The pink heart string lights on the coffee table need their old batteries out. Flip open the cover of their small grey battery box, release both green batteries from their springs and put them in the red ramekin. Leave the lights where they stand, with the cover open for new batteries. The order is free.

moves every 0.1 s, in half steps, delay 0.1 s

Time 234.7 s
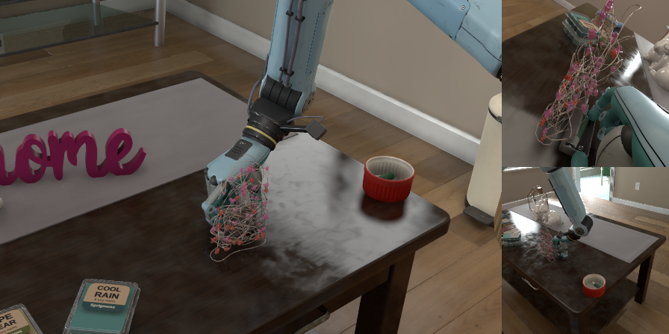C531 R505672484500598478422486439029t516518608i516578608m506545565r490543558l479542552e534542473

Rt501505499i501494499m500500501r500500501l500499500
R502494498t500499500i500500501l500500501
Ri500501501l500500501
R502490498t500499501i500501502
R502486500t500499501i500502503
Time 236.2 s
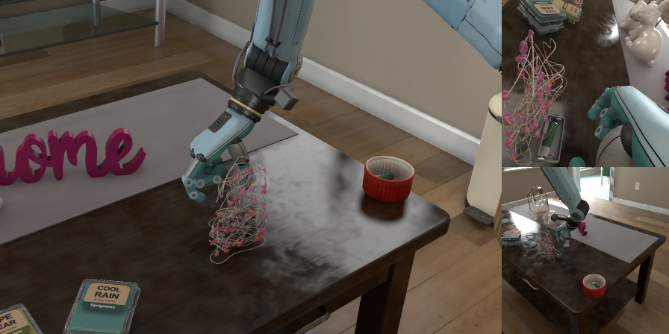C531 R499662490514598483406507467035t515512611i515582613m506544574r490540566l478540559e530530462

R494494511504548484500
R497496510504548486500
R499496510504550486500
R499498510506550487500
R499498510506550487500
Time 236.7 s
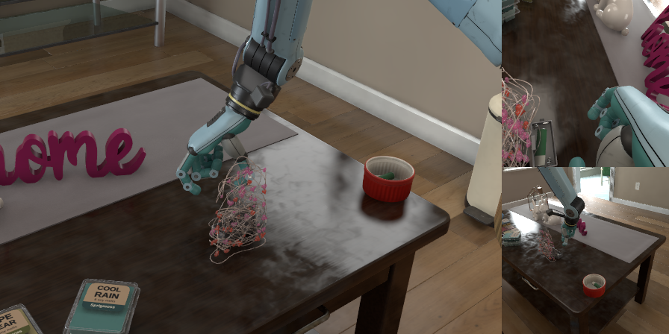C531 R498662492517596480402518500035t515512611i515582613m506544574r490540566l478540559e528527457

R499498510504548486500
R499496510504548486500
R499496508504542486500
R497496506504536488500
R499496504503524492500
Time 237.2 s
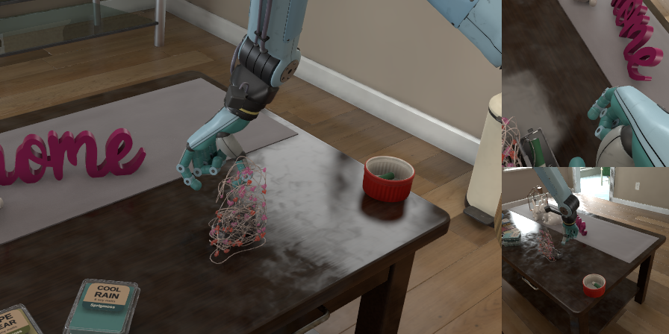C531 R497662494519595476408526530035t515512611i515582613m506544574r490540566l478540559e525525452

hold
hold
hold
hold
Rt503501503i505494504
Rt508514503i506492504
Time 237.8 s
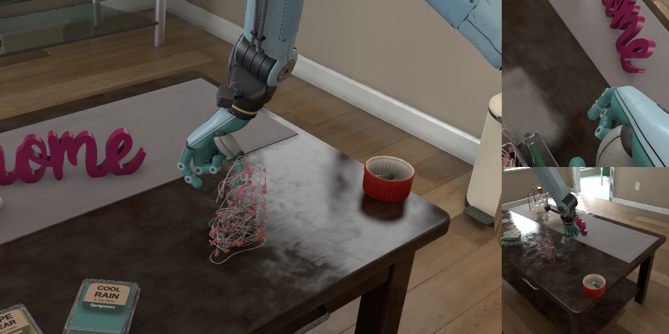C531 R497662494520595476411528536035t515512611i515581613m506544574r490540566l478540559e524525450

Rt507513503i506492504
Rt504509502i504491503
Rt501502502i502491502
Rt499500502i500491502
Rt499499502i499491501
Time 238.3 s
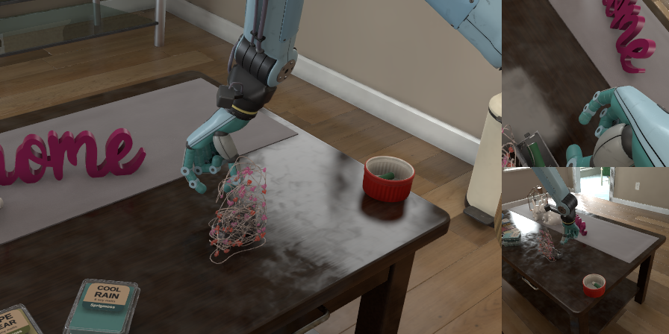C531 R497662494520595476411528536016t522524616i523567619m506544574r490540566l478540559e524525450

Rt499498503i499491501
Rt499495504i499491500
Rt499491506i499491500
Rt499492505i499491500
Ri499491499
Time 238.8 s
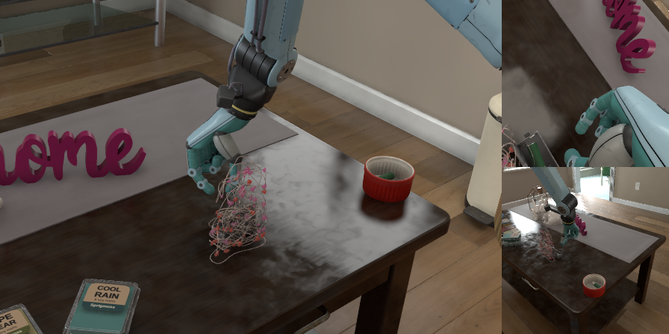C531 R497662494520595476411528536017t520517623i521553621m506544574r490540566l478540559e524525450

Ri500496500
hold
Ri500500501
R501500496501506494500
R501504492500514488500
R500508486501524480500
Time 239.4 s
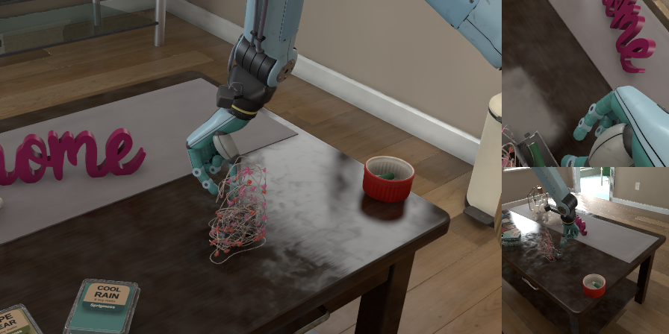C531 R497662494521595476412529537017t520514625i521547621m506544574r490540566l478540559e523525449

R500512482501532474500
R499512480502536470500
R499512478502538468500
R501514480500538468500
R501514478502538470500
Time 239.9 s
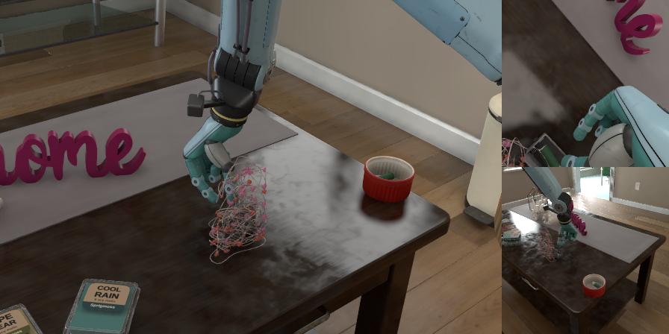C531 R497665490532590470429544555017t520514625i521547621m506544574r490540566l478540559e512531435

R505520476501532474500
R505524474503524480500
R509526477e476532471
R507524481e489518490
R506522487
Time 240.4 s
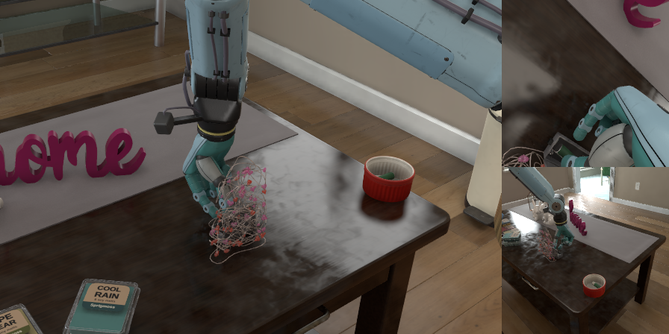C531 R499669485539585464447553566017t520514625i521547621m506544574r490540566l478540559e504540425

R503518492
R503512496
hold
hold
Rt500501499
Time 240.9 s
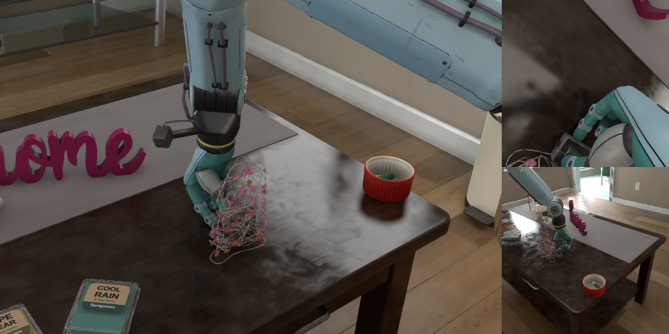C531 R499672484539585464447553567017t520513625i521547621m506544574r490540566l478540559e503541425

hold
Rt500500499
Rt500499500
Rt503513501
Rt501517503
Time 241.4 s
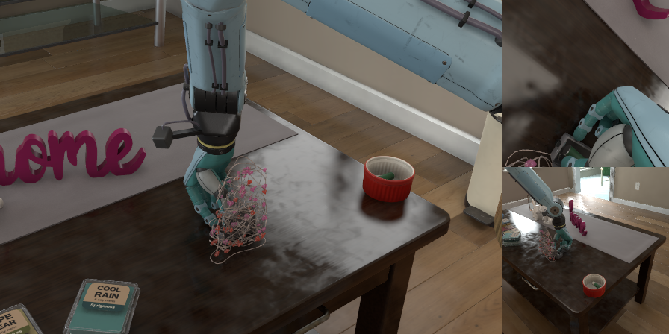C531 R499672484539585464447553567017t520513625i521547621m506544574r490540566l478540559e503541425

Rt497513503
R502500498500500500500t493518500
R502502498t491530496
Rt493540490
Rt495540489i500499499
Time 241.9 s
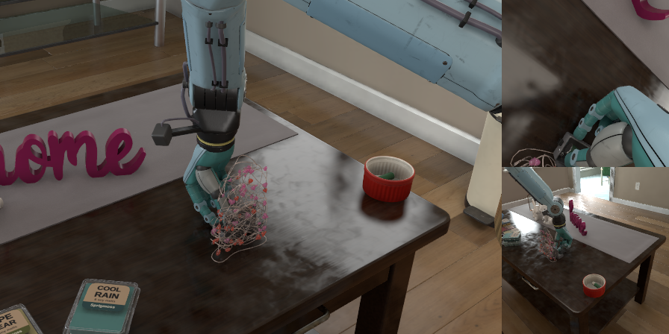C531 R499671484539584463448553567010t514522628i521550622m506544574r490540566l478540559e503541425

Rt499540488i499496498
Rt504539487i499491495
Rt506538486i499486493
Rt507538485i499483492
Rt507538484
